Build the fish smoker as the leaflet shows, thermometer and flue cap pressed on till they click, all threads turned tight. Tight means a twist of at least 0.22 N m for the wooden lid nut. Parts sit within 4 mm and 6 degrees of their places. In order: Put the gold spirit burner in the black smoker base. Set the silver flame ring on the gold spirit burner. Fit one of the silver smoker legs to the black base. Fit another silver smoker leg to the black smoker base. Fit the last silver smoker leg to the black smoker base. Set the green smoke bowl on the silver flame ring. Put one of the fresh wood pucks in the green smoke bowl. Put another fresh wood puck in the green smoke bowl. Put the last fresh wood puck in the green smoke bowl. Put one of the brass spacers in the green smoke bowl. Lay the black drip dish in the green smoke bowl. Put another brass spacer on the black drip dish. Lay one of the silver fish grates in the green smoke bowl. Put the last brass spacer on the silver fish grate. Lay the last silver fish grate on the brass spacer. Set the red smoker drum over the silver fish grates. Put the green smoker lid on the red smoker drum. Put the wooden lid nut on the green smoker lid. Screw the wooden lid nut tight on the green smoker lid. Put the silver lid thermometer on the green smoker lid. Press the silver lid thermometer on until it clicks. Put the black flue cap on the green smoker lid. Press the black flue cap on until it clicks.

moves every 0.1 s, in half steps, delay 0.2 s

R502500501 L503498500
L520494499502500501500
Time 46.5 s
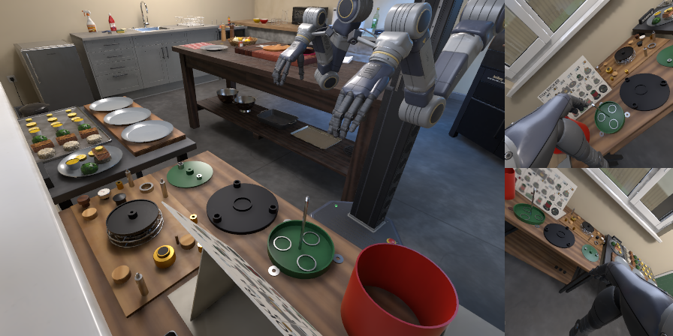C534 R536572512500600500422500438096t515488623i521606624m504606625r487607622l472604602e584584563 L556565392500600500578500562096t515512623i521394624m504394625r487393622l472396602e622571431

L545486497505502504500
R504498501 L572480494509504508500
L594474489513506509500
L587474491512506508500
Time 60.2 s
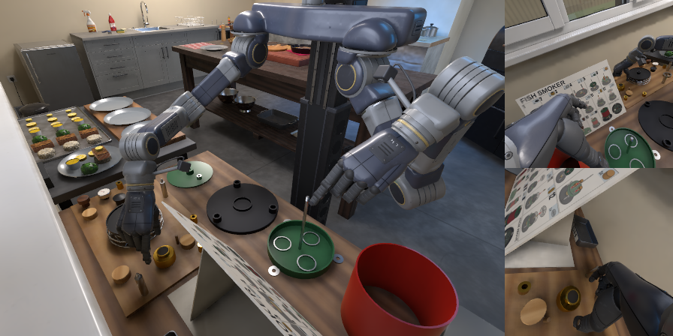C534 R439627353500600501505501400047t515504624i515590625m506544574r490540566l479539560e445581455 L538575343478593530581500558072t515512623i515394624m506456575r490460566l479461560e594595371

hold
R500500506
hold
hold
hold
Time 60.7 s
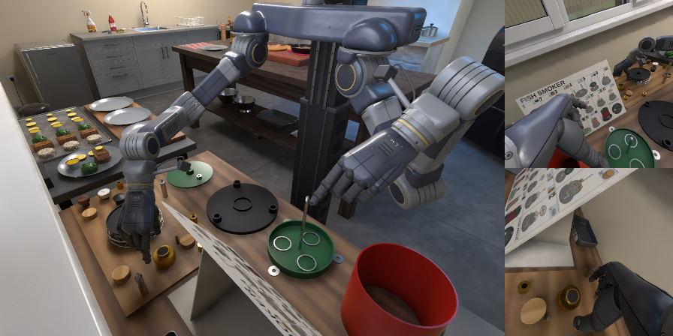C534 R439627353500600500505500400047t515504624i515589625m506544574r490540566l479539560e444582456 L538575343478593530581500558072t515512623i515394624m506456575r490460566l479461560e594595371

R513514507
R527528509i500499500
R523532508t500505500i500494500l500500499
R511530505497498500500t500503500i500497500l500499500
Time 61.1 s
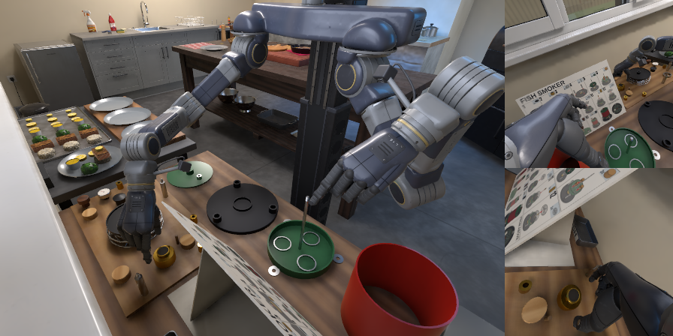C534 R440628353500600500505500400047t515504624i515589625m506544574r490540566l479539560e445583456 L538575343478593530581500558072t515512623i515394624m506456575r490460566l479461560e594595371

R504528504t500504500i500496500
R500522503t501510500i501491500m500500497r500500498l500500498
R501514501t500504500i500495500m500500501r500500501l501500500
R500508503t500503500i500495500m500500501r500500501
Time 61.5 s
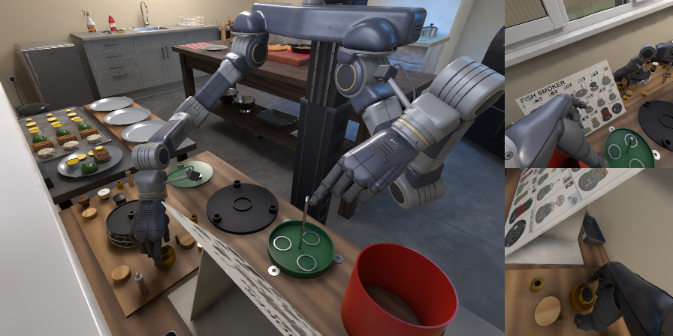C534 R443636354500600500506500400042t515507624i515585625m506544574r490540566l478539560e447586458 L538575343478593530581500558072t515512623i515394624m506456575r490460566l479461560e594595371

Rt500502500i500495500l500500501
Rt500503500i500495500
Rt500504500i499500500
Rt500506499i500494499m500500499r500500499
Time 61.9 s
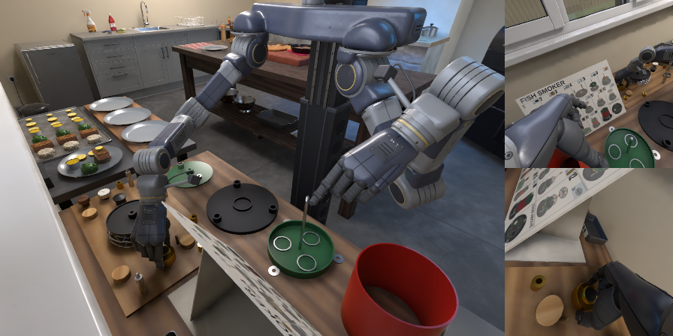C534 R443638354500600499506499400032t515513625i515578625m506544574r490540566l479539560e447587458 L538575343478593530581500558072t515512623i515394624m506456575r490460566l479461560e594595371

Rt501513498i502487498m500500497r500500497l501501498
Rt501518497i503480496
Rm500500497r500500497l501501497
Rt501519497i502480496m500500497r500500497
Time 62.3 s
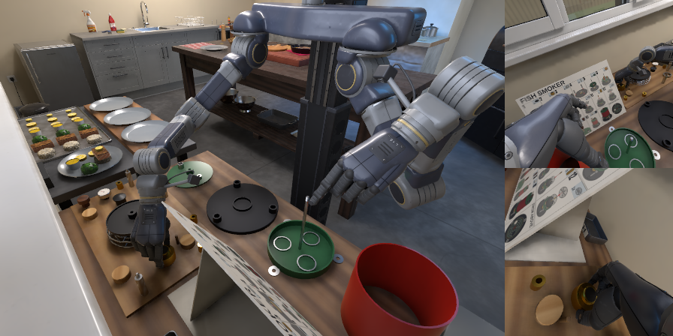C534 R443638354500600499506499400030t515515624i515576625m506544573r490540565l479539559e447587458 L538575343478593530581500558072t515512623i515394624m506456575r490460566l479461560e594595371

Rm500500497r500500497l500500498
Ri501481496m500500497r500500497l500500498
hold
R503496503t502520497m500500497r500501497l500501498
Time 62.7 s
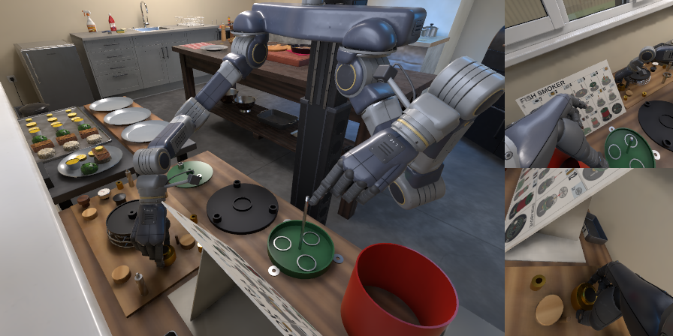C534 R443638354500600499506499400029t515515624i516575625m506544569r490540561l479540556e447587458 L538575343478593530581500558072t515512623i515394624m506456575r490460566l479461560e594595371

hold
R500498503m500500497r500501498l500501498
hold
Rm500501498r499501498l500501498
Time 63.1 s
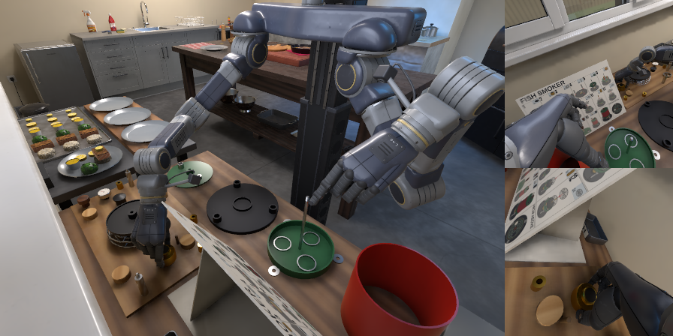C534 R443638354500600500506500400029t515515624i515575625m506544565r490541558l478541553e447587458 L538575343478593530581500558072t515512623i515394624m506456575r490460566l479461560e594595371

R500488503500502500500e493490496
R501470501
R507450510500504500500
R523436528500508500500
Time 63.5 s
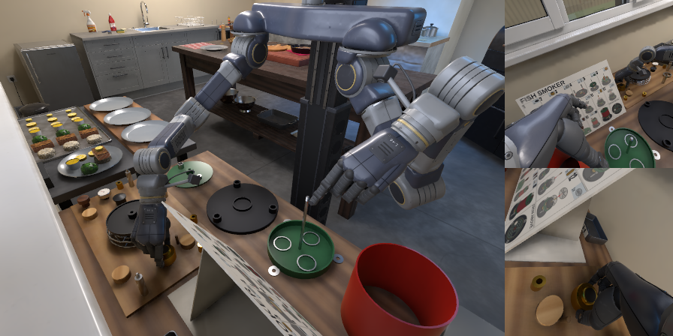C534 R443637354500600500505500400030t515515624i515575625m506545563r490542556l478542551e447587458 L538575343478593530581500558072t515512623i515394624m506456575r490460566l479461560e594595371

R538436544501512501500
R551444557503516500500
R558456564501520499500e495520537
R563472571500520500500e502528538
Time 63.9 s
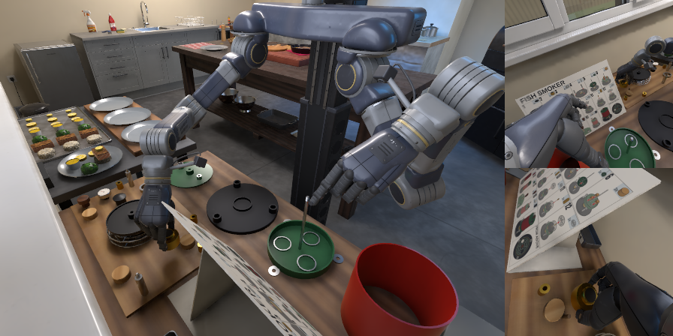C534 R448625359500600500499500400030t515515624i515575625m506545563r490542556l478542551e444587462 L538575343478593530581500558072t515512623i515394624m506456575r490460566l479461560e594595371

R565486573500518500500t500520496r500501500e511534538
R567494575501518499500
R567498575501518499500
R567500575503518500500
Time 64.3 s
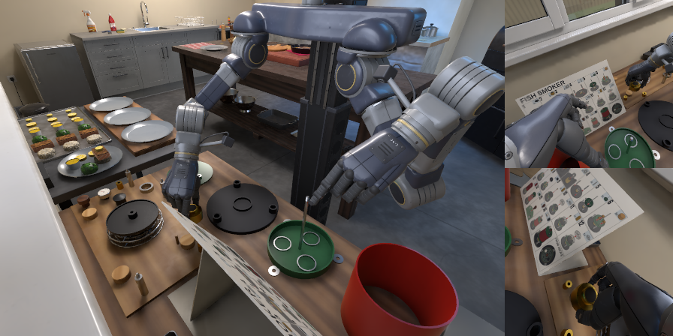C534 R461618374500600500484499401030t515515624i515575625m506545563r490542556l478542551e445593471 L538575343478593530581500558072t515512623i515394624m506456575r490460566l479461560e594595371

R567506575503518500500
R565514573501518501500e536534529
R563528571501520501500e540536536
R555548564501520499500e549540544
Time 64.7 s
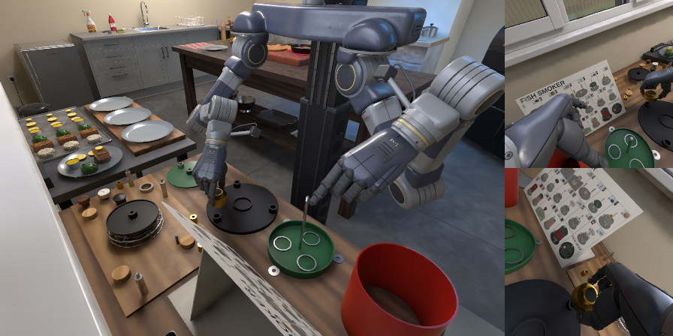C534 R476618390500600500471500404029t514515624i515575625m506545563r490543556l478542551e452602478 L538575343478593530581500558072t515512623i515394624m506456575r490460566l479461560e594595371

R544554553501516499500
R532544536501512501500
R519528521501508501500 L500498503
R507514510
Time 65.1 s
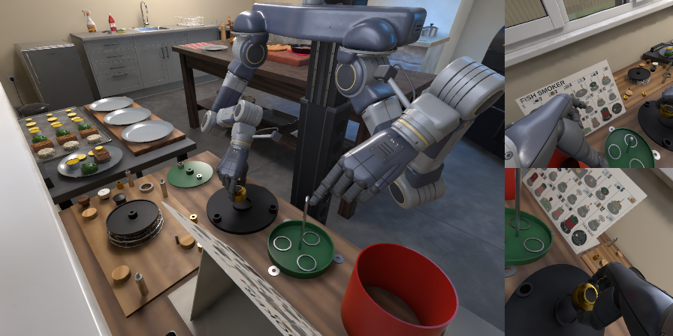C534 R488627403500600500457500410029t514515624i515575625m506545563r490543556l478542551e462610488 L538575343478593530581500558072t515512623i515394624m506456575r490460566l479461560e594595371

hold
hold
hold
R500500503
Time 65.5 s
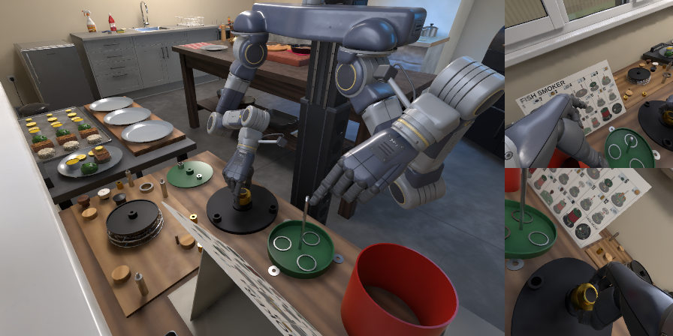C534 R491632405500600501454500411029t514515624i515575625m506545563r490543556l478542551e466612491 L538575343478593530581500558072t515512623i515394624m506456575r490460566l479461560e594595371

R499506504499498499500
R499510504497498497500
R499510504496500499500
R499508504497500500500
R500508503
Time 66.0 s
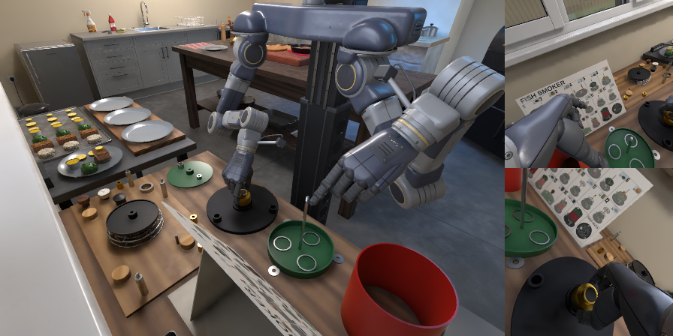C534 R491633405501600500455500411029t514515624i515575625m506545563r490543556l478542551e466612493 L538575343478593530581500558072t515512623i515394624m506456575r490460566l479461560e594595371

R500508503
R500508503499500499500
R500508503
R500508503
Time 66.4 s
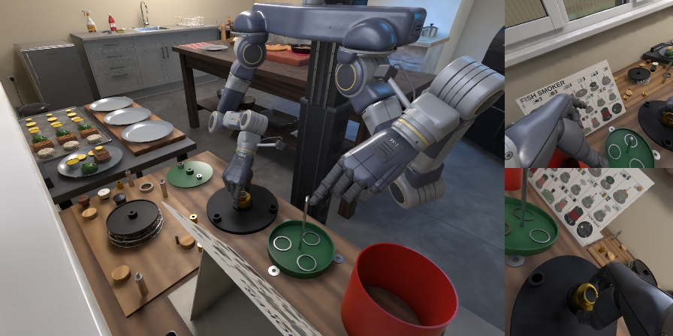C534 R490635406501600499455499411029t514515624i515575625m506545563r490543556l478542551e466612495 L538575343478593530581500558072t515512623i515394624m506456575r490460566l479461560e594595371

R501506501
R500498503
R500498503
Rt503519497
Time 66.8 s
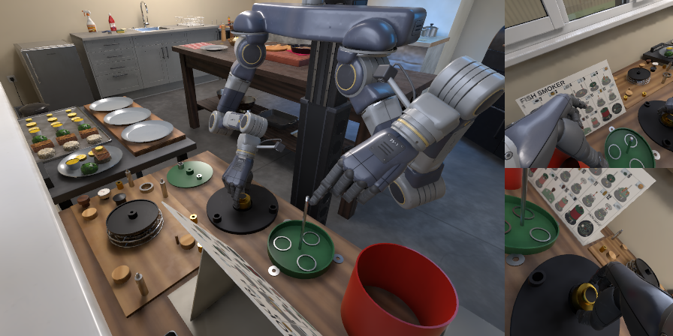C534 R490637405501600498455499411029t514515624i514575625m506545563r490543556l478542551e466612496 L538575343478593530581500558072t515512623i515394624m506456575r490460566l479461560e594595371

hold
hold
hold
Rt501519497i503482496
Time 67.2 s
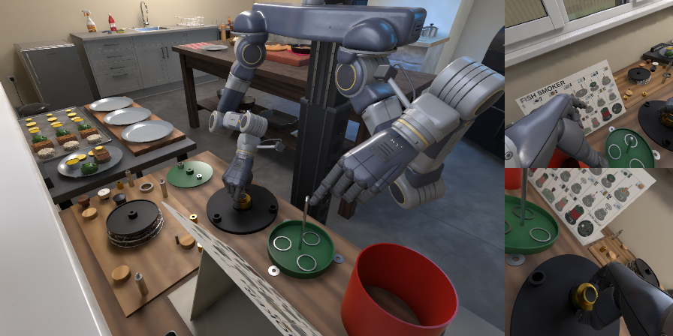C534 R490637405501600498455499411030t515515624i515575625m506545563r490543556l478542551e466612496 L538575343478593530581500558072t515512623i515394624m506456575r490460566l479461560e594595371

Rt500509499i501491499
Rt500499500i499500500
Rt500498500i499502500
Rt500497500i500503500
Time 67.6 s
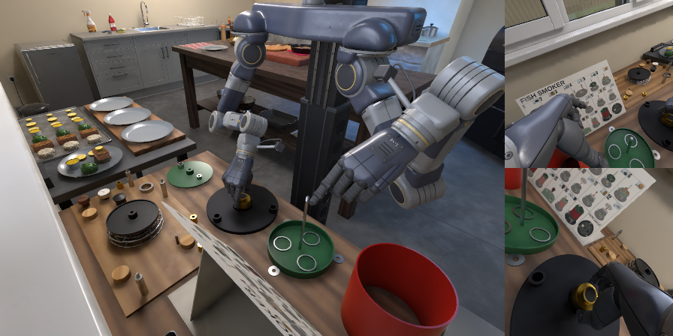C534 R490637405501600498455499411030t515515624i515576625m506545563r490543556l478542551e466612496 L538575343478593530581500558072t515512623i515394624m506456575r490460566l479461560e594595371

hold
Rt500499500
Rt500498500i500504500m500499505r500500503l501498502
Rm500498507r500499504l500499503
Rt500499500m500499507r500498507l501498506
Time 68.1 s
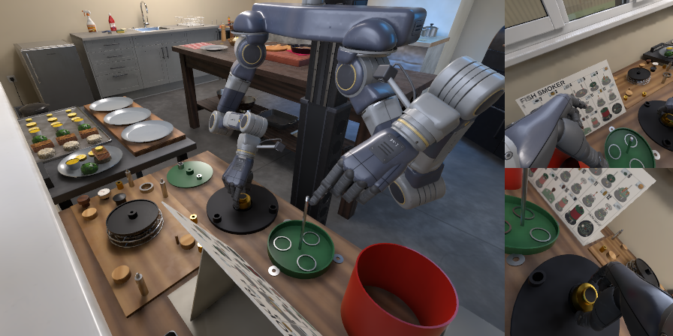C534 R490637405501600498455499411035t515512624i514579625m506545563r490543556l478542551e466612496 L538575343478593530581500558072t515512623i515394624m506456575r490460566l479461560e594595371

Rm500500506r500499504l500499503
R500494503t500497500i501503500r500501503l501498503
R502486504t500499500i501501500m500500503r500500502l501499503
R497466506t500496500i500505500r500500502
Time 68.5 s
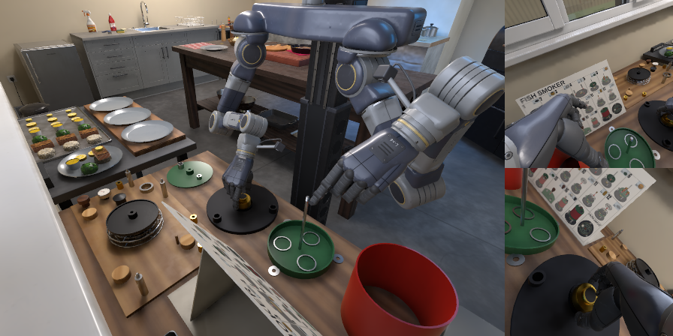C534 R490636406501600498455499411037t515510624i514583625m506543572r490541562l478540556e466612496 L538575343478593530581500558072t515512623i515394624m506456575r490460566l479461560e594595371

R490442507500498500500t500499500i500501500
R468444519500492500500t500498500i500503500r500499501
R436462533500486500500i500501500r500499501
R415476543500482500500e459476569
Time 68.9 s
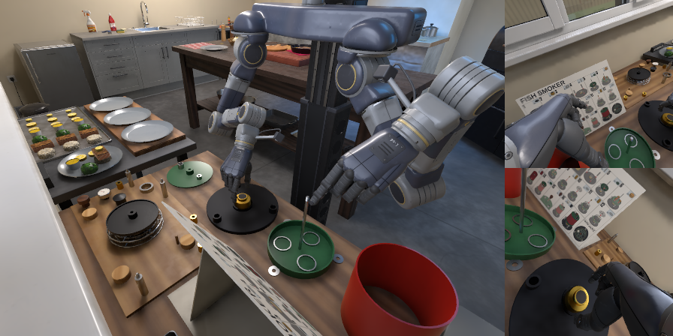C534 R489627407501600498456499410042t515507624i515586625m506543574r490541565l479539559e466612493 L538575343478593530581500558072t515512623i515394624m506456575r490460566l479461560e594595371

R408482548500480500500r500500501e454466580
R406484549501480501500
R408484548501480501500
R408484548500480500500t500503500i500497500
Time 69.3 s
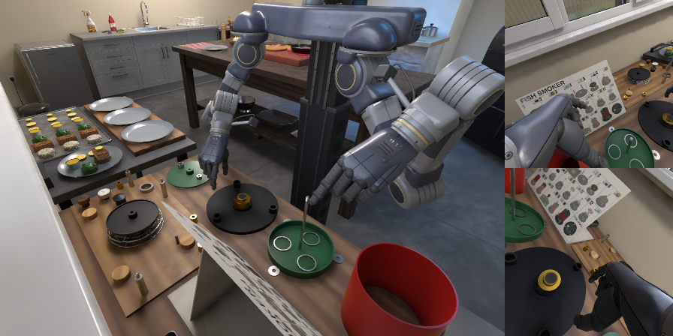C534 R470622416501600498469499405043t515506624i515587625m506543574r490540566l479539559e458607507 L538575343478593530581500558072t515512623i515394624m506456575r490460566l479461560e594595371

R408484548500482500500t500509500i500491500m500500498r500500498l500501499
R408484548500482500500t500503500i500497500m500501500r500499500l500501500
R406482546500480500500t500497500i500503500l500500501
R406486543500478500500t500495500m500500501r500500501
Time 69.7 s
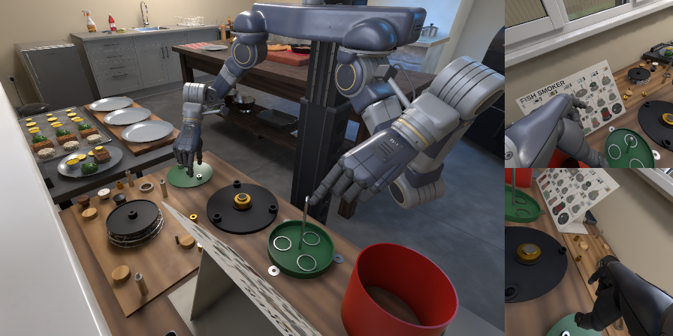C534 R449619426500600499484499401035t515512625i515581626m506543573r490541565l479539559e453598523 L538575343478593530581500558072t515512623i515394624m506456575r490460566l479461560e594595371

R405494536500478500500t500497500
R404506522500478500500
R408524501501476501500
R416542481501476501500t500503500i500497500e457480459
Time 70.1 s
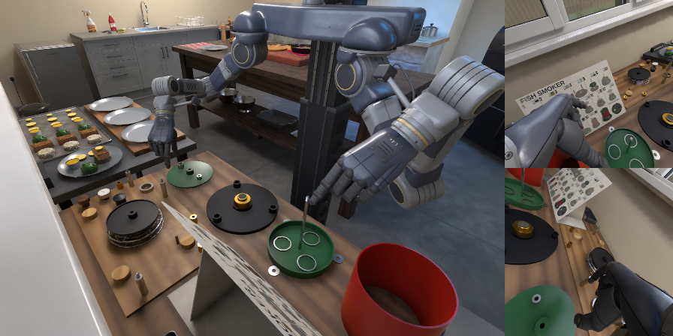C534 R427617435501600499500499400042t515507625i515586626m506543574r490540566l479539560e449589531 L538575343478593530581500558072t515512623i515394624m506456575r490460566l479461560e594595371

R426554462501478501500t500509500i500491500m500500498r500500498l500500498e458486443
R441554458500482503500t500504500i500496500m500501500r500500499l500500499e465492439
R458542466499486501500t500497500i500503500m500500501r500500501l500500501
R477526481499492501500t500495500r500500501l500500501
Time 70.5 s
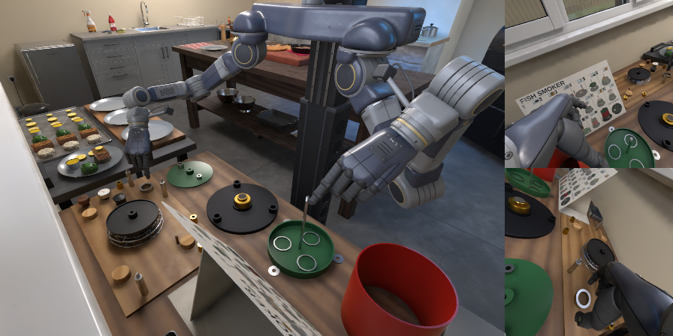C534 R409627429501600500517500401034t515513625i515580626m506543573r490540565l479539559e440585523 L538575343478593530581500558072t515512623i515394624m506456575r490460566l479461560e594595371

R491510495
hold
hold
hold
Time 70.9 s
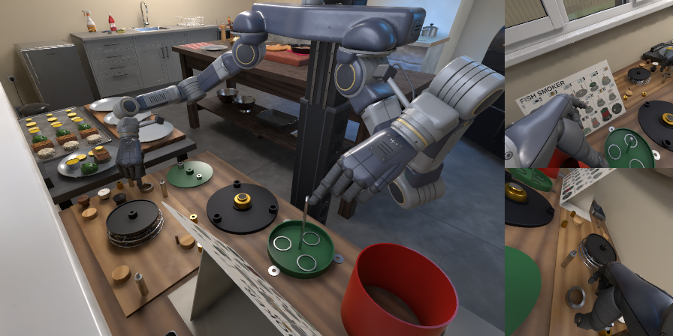C534 R404632426500600500522500403040t515509625i515585626m506543575r490540566l478539560e436585515 L538575343478593530581500558072t515512623i515394624m506456575r490460566l479461560e594595371

hold
R503500500
R503500500
hold
R501500501
hold
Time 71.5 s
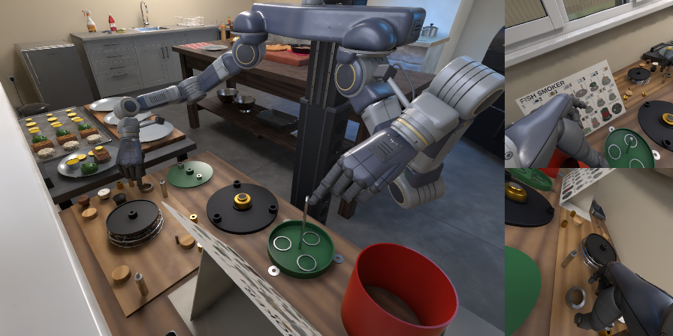C534 R405632425500600500522500402041t515508625i515585626m506543575r490540566l478539560e436585515 L538575343478593530581500558072t515512623i515394624m506456575r490460566l479461560e594595371

hold
R507516504t500501500
R513530504500498500500t500502500i500498500
R510530504t500505500i500496500m500500499
R503524503t500502500i500497500m500500499
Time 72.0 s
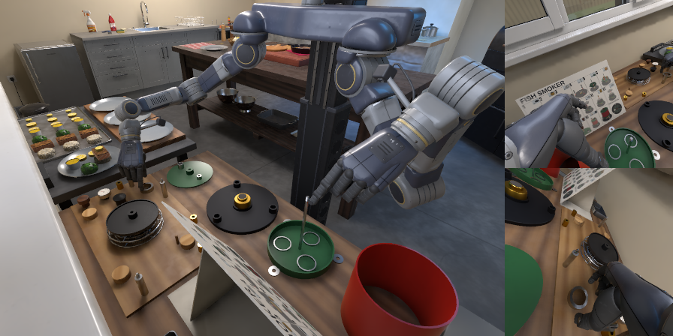C534 R406635426500600500522500403040t515509625i515585626m506543575r490540566l478539560e437586515 L538575343478593530581500558072t515512623i515394624m506456575r490460566l479461560e594595371

R500516503t500504500i500495500m499500500
R501508501t500503500i500495500m500500501
R501504501t500503500i500495500
Rt500503500i500495500
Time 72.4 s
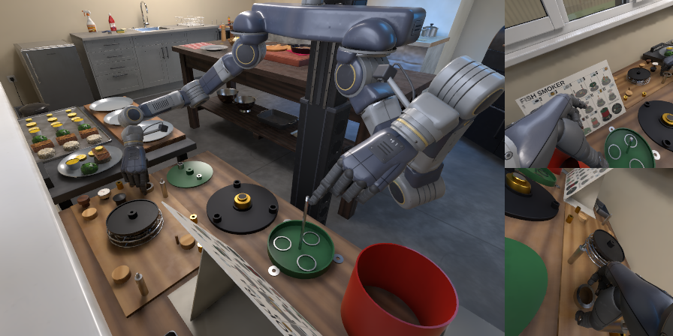C534 R406639426500600500523500403033t515513625i515580626m506543574r490540566l478539560e439588515 L538575343478593530581500558072t515512623i515394624m506456575r490460566l479461560e594595371

Rt500504500i500495500
Rt500504500i500494500
Rt500501500i500494500
Rt500504499i500494499m500500499
Rt500511498i501490498m500500497r500500497l501501498
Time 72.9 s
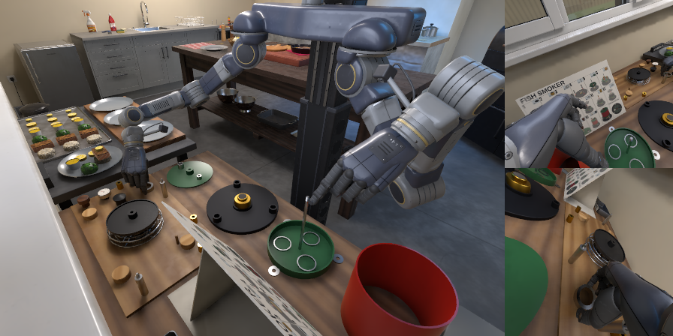C534 R406640426500600500523500403027t515517625i515574626m506543575r490540566l478539560e439588515 L538575343478593530581500558072t515512623i515394624m506456575r490460566l479461560e594595371

Rt501516497i502486497
R501496501m500500497r500500497l501500497
R503478500501502501500t502516498i502484497m500500497r500500497l500500498
R507458504501504501500m500500497r500500497l500500498
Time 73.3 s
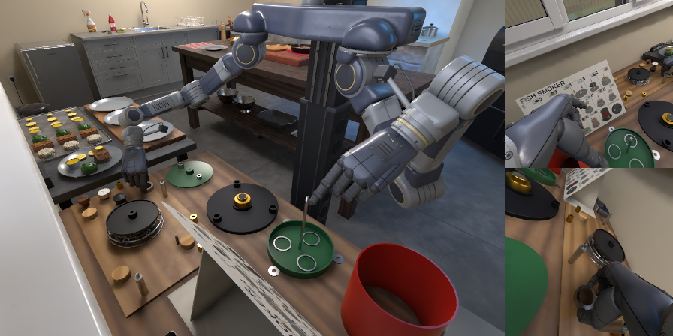C534 R406640426500600500523500403025t515518624i515573626m506543572r490540564l479540558e439588515 L538575343478593530581500558072t515512623i515394624m506456575r490460566l479461560e594595371

R525440521500508500500m500500497r500500497l500500498e499484533
R543430536500514500500e513488553
R562432545500518500500m500500497r500501497l500501498e528498560
R575438543500520500500e535504556
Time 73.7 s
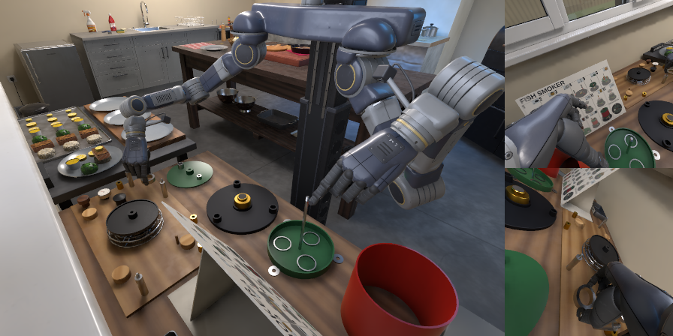C534 R410629429499600501518501402025t515518625i515573626m506544568r490540560l479540555e439586519 L538575343478593530581500558072t515512623i515394624m506456575r490460566l479461560e594595371

R588454523501524499500m500500497r500501498l500501498e534510540
R599472500501526499500e529516519
R600490479500524500500t501516497m500501498r499501499l500501498e520524497
R598504464499522499500
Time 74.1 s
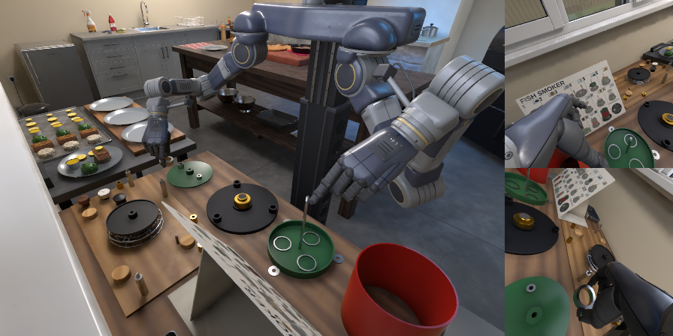C534 R427618435499600501501501400025t515518625i515573626m506544565r490541558l478541553e446587531 L538575343478593530581500558072t515512623i515394624m506456575r490460566l479461560e594595371

R598512455500520497500
R598516455501520499500m500501499r500501499
R596516454500520500500
R595516452500522500500
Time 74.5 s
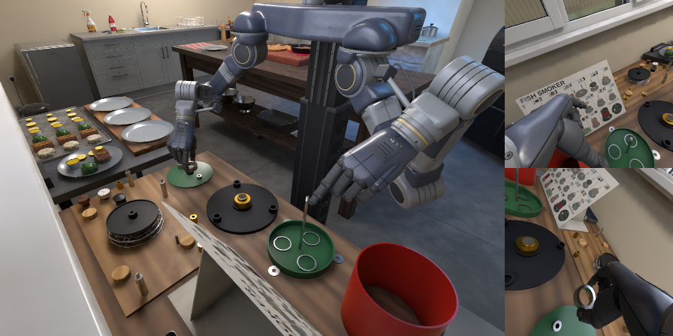C534 R449619427500600501484501401025t515518625i515573626m506545563r490542557l478542551e450594526 L538575343478593530581500558072t515512623i515394624m506456575r490460566l479461560e594595370

R596516454500522500500
R595516455499520501500
R594516454499520501500
R589516455500520500500
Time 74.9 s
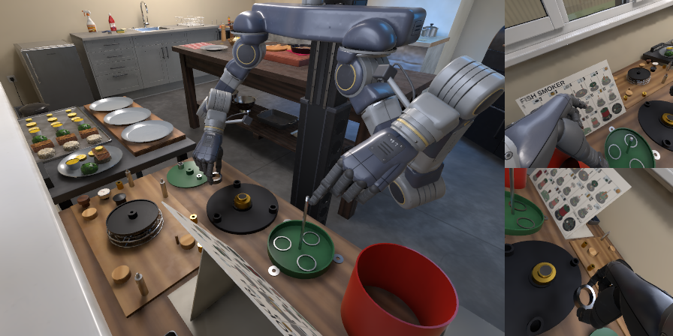C534 R471623416500600501469501405026t515518625i515573626m506545563r490542556l478542551e454604509 L538575343478593530581500558072t515512623i515394624m506456575r490460566l479461560e594595370

R574512466500516500500
R555508477499512501500
R529504489
hold
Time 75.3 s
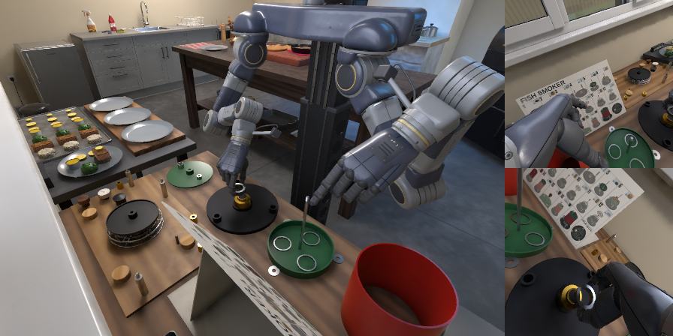C534 R488626406500600501456501410026t515518625i515573626m506545563r490542556l478542551e462610491 L538575343478593530581500558072t515512623i515394624m506456575r490460566l479461560e594595371

R500498503499500499500
hold
R501500501
R499504501
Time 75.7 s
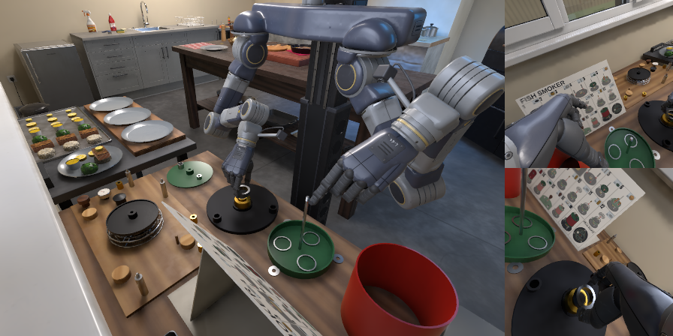C534 R491626405500600500454500411026t515518625i515573626m506545563r490542556l478542551e463611487 L538575343478593530581500558072t515512623i515394624m506456575r490460566l479461560e594595371

R497508503e496498507
R497510503
R497510503497500500500
R499510504
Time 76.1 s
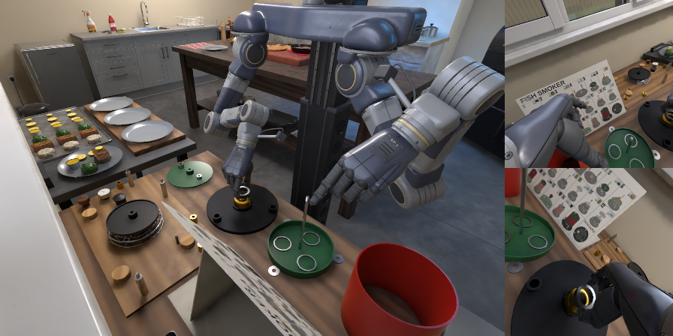C534 R490628405500600500454500411026t515518625i515573626m506545563r490542556l478542551e463611488 L538575343478593530581500558072t515512623i515394624m506456575r490460566l479461560e594595371

R499510504
R500510503
R501510501
R500510503
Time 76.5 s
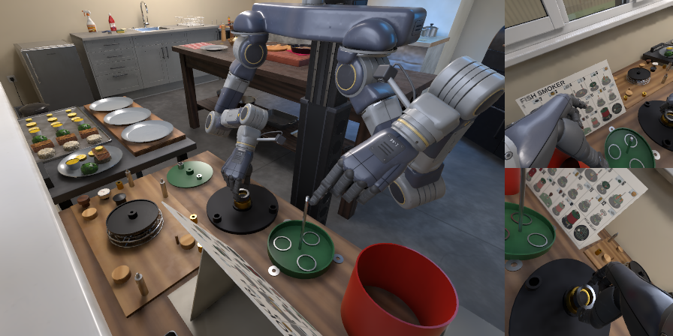C534 R490630405500600499454499411026t515518625i515573626m506545563r490542556l478542551e464611491 L538575343478593530581500558072t515512623i515394624m506456575r490460566l479461560e594595371

R500508503
R500504503
hold
hold
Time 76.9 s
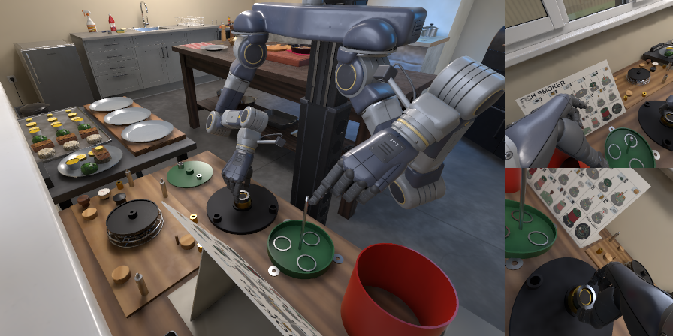C534 R490632405500600499454499411026t515518625i515573626m506545563r490542556l478542551e465612492 L538575343478593530581500558072t515512623i515394624m506456575r490460566l479461560e594595371

Rt501509499i501491498
Rt500502500i500498500
Rt500499500i500501500
Rt500498500i500502500
R500502503t500497500i500503500
hold
Rt500499500i500503500m500499502r500499501l500499501
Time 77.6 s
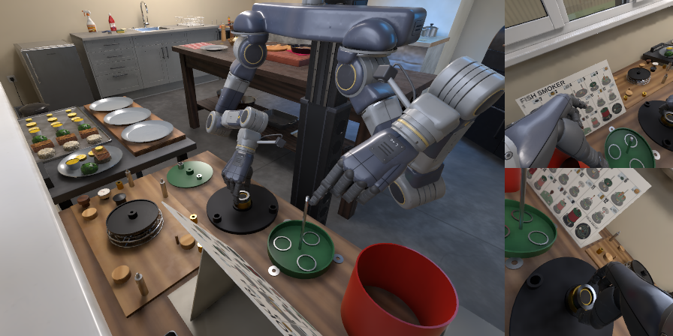C534 R490633405500600499454499411029t515516625i515575626m506545563r490542556l478542551e465612492 L538575343478593530581500558072t515512623i515394624m506456575r490460566l479461560e594595371

Rt500502500i500501500m500499505r500497503
Rt500499500i500503500m500500506r500499506l501498505
Rm500500506r500499505l501499504
R500498503t500499500m500500506
Rm500499505r500500502l500500502
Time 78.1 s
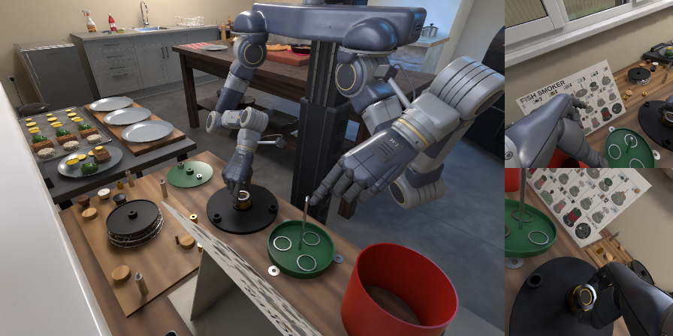C534 R490633405500600499454499411031t515515625i515578626m506544567r490540559l478540553e465612492 L538575343478593530581500558072t515512623i515394624m506456575r490460566l479461560e594595371

R500496503t500497500i500503500r500500502
R500488503r500500502l500500502
R494474506t500497500i500503500r500500502
R479456510498500496500r500500502l500500502
